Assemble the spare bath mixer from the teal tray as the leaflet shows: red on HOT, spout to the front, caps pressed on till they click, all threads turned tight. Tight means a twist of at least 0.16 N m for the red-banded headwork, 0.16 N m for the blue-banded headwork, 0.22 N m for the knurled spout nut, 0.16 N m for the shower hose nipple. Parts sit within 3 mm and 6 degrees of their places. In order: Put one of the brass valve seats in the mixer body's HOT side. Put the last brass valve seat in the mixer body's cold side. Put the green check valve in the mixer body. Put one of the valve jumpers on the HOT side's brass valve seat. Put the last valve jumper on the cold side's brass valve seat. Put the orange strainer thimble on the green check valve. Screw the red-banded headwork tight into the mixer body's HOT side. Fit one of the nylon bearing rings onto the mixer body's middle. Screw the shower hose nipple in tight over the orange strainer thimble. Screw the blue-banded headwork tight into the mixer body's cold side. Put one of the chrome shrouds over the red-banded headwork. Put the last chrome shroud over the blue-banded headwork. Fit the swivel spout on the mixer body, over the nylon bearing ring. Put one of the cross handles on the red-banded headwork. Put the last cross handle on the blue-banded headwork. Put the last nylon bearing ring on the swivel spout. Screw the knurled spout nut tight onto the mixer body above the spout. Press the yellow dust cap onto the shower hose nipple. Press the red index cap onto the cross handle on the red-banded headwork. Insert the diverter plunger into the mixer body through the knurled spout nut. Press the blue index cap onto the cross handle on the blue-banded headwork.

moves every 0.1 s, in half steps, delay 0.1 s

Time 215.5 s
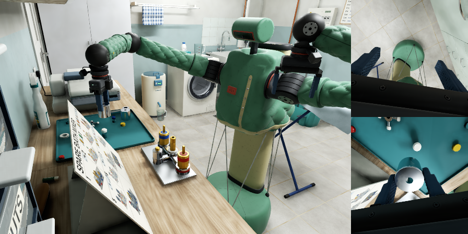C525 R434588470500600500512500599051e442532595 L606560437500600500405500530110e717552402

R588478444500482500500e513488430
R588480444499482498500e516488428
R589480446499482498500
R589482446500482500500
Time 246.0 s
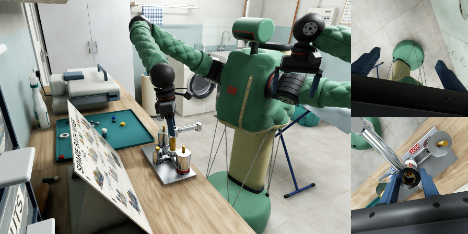C525 R503600438519598498493500400040e461512558 L607560438500600500405500530110e717552402

R501502504
R499502503
R499502503
hold
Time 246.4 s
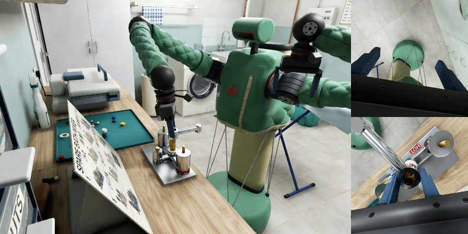C525 R503601438519598498493500400040e461512558 L607560438500600500405500530110e717552402

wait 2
R501498502
hold
R501498504
hold
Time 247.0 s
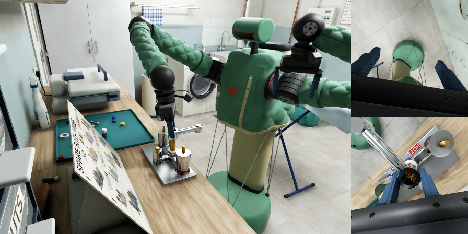C525 R503601438519598499493500400040e461512558 L606560438500600500405500530110e717552402

hold
R501500504
R501502504
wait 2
R501500504
R499498506
hold
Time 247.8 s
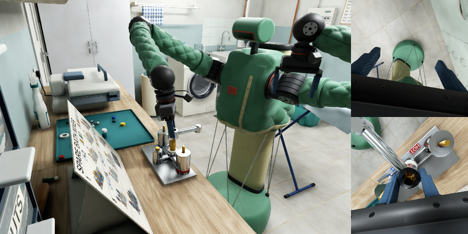C525 R502601439519598498493500400040e461512558 L607560437500600500405500530110e717552402

R499496503
R500492500
hold
R503494501
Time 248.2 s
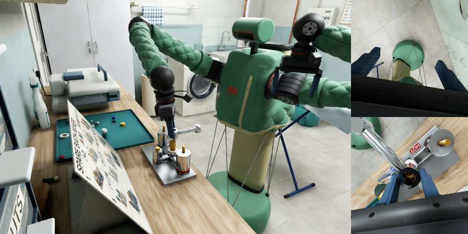C525 R502601439519598499493500400040e461513558 L607560438500600500405500530110e717552402

R503496501
hold
R503496501
R504496502
hold
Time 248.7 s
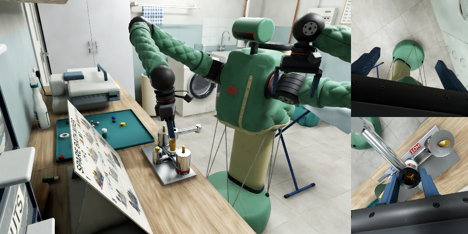C525 R503601438518598499493500400040e461512557 L606560438500600500405500530110e717552402

R503496505
R503496505501500497500
R502496506
hold
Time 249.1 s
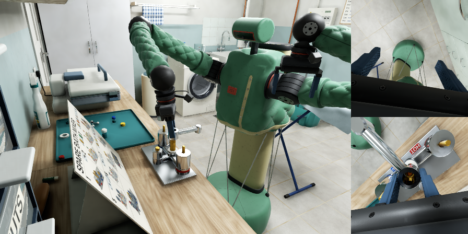C525 R503601439519598499493500400040e461512558 L607560437500600500405500530110e717552402

R501496504
R498496504
R499496503
R501498502
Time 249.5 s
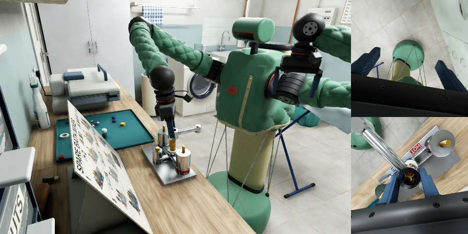C525 R502602439519598499493500400040e461513558 L607560438500600500405500530110e717552402

hold
R501500502
hold
hold
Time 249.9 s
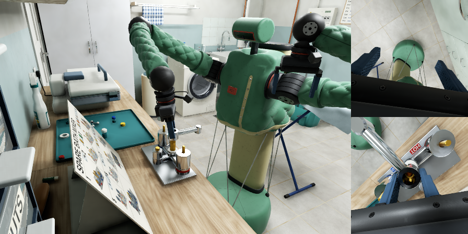C525 R503602439519598499493500400040e461513557 L606560438500600500405500530110e717552402

hold
hold
hold
R499496506
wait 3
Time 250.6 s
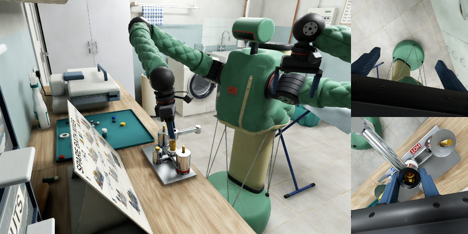C525 R502602439519598499493500400040e460513558 L607560438500600500405500530110e717552402

R501506504
R502518503
R501530504
R501538504
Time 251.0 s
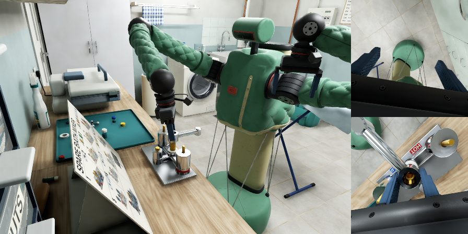C525 R503606439519598499493500400040e460515557 L607560438500600500405500530110e717552402

R501536504
R501528504
R501520504
R502512503
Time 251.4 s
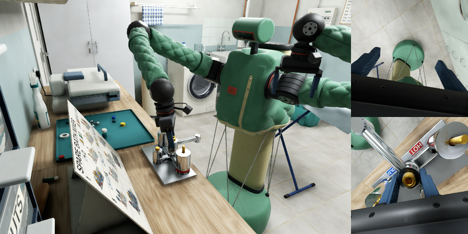C525 R502614439519598499493500400040e459518555 L606560438500600500405500530110e717552402

hold
R501498504500500500510
hold
hold
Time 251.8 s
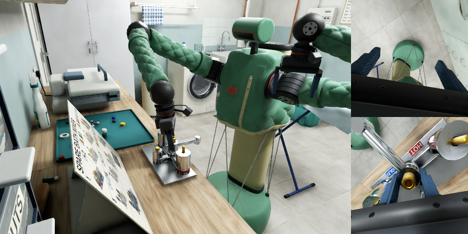C525 R503615439519598499493500400050e459518555 L607560438500600500405500530110e717552402

hold
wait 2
R501484502
R499468503
R492442506500496500500
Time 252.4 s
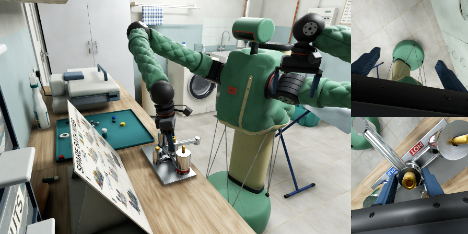C525 R503613439519598499493500400050e459517556 L606560437500600500405500530110e717552402

R480422509498490501500
R463418516499480503500e501484519
R448428524499472503493
R438442531499466503500
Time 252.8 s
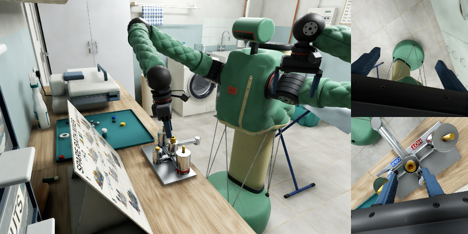C525 R497598441518598501504500400050e459513562 L607560438500600500405500530110e717552402

R434458534501464504500
R435470536501462504500
R437478536499462503500
R440486537498462504500
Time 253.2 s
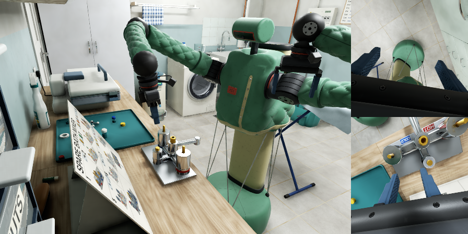C525 R483590448515599505531500405043e454515570 L606560438500600500405500530110e717552402

R441490538498462504500e485516520
R440494539498464504500
R440496539498464504500
R439502538498464504500
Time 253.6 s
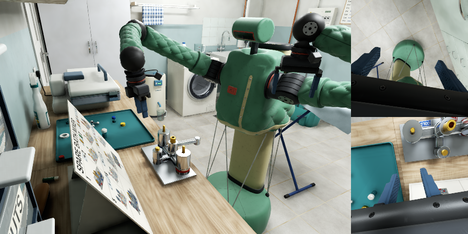C525 R469588455510599507557499418043e450518579 L607560438500600500405500530110e717552402

R437504536498462504500
R437506536498462504500
R439508535498464504500e486524519
R435512533497464502500e486524519
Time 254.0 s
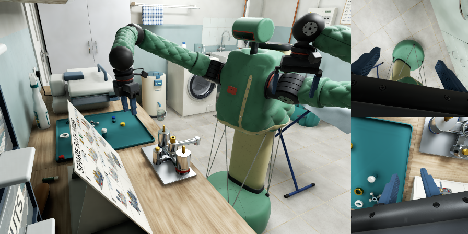C525 R455590463506600507578500437043e447523586 L606560438500600500405500530110e717552402

R436514530497464502500
R432516528497462502500
R432518525497462502500
R428522523497462502500
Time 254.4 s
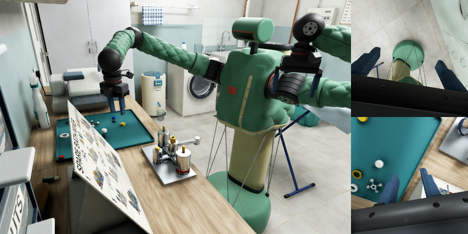C525 R441593468503600506592500462043e443529593 L607560438500600500405500530110e717552402

R428524519496464501500
R421528516496464501500
R419532510496464501500e490534492
R416536505496464501500
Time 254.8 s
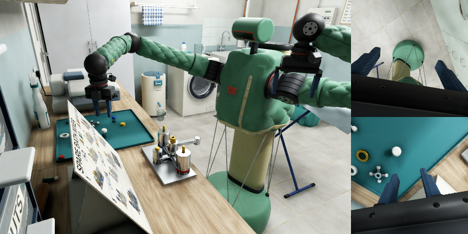C525 R424600472501600504599499489043e441536595 L606560438500600500405500530110e717552402

R415542500497464502500
R416552498496464501500
R421556494496468501500
R438554495497478502500
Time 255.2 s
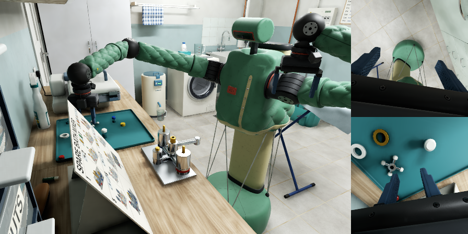C525 R405611471501600501599499516043e438545592 L607560437500600500405500530110e717553402

R459548494498484501500
R481534496
R493524500498498501500
hold
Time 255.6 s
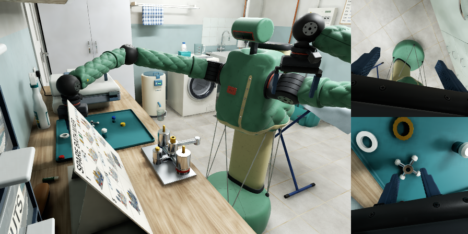C525 R397620469500600501597500526043e438550589 L606560437500600500405500530110e717553402

R499500503
R499498503
hold
hold
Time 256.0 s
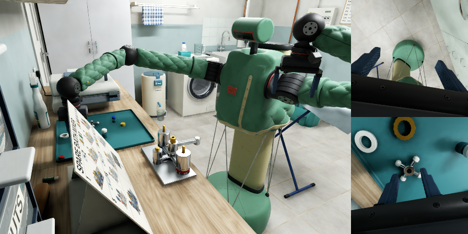C525 R397621469500600500597500526043e437551589 L607560438500600500405500530110e717553402

hold
R501508502e502506482
R501520502
R501528502
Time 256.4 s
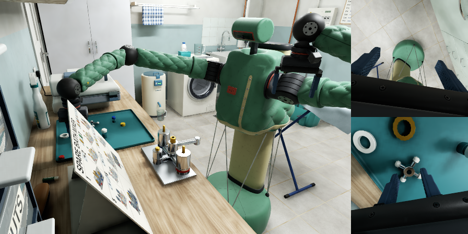C525 R397624469500600500597500526043e438551589 L607560438500600500405500530110e717553402

R501532504
R501524504
R499514503
hold
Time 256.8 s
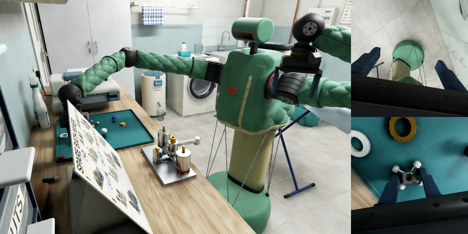C525 R397630469500600500597500526043e437554589 L606560438500600500405500530110e717553402

hold
R499496503500500500460
R501498504500500500460
R501498504500500500460
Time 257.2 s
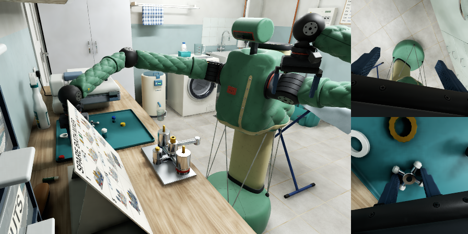C525 R397630469500600500597500526031e437554589 L607560438500600500405500530110e717553402

R499498503500500500490
R501498502500500500490
R501498502500500500490
hold
hold
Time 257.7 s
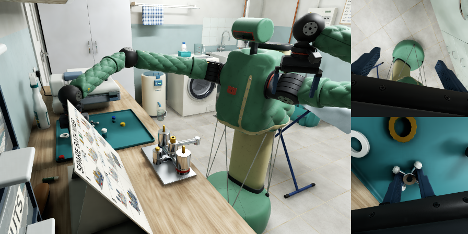C525 R397630469500600500597500526030e437554588 L607560438500600500405500530110e717553402

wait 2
R502484503
R508470504
R525448507498496501500
R547434511500490500500
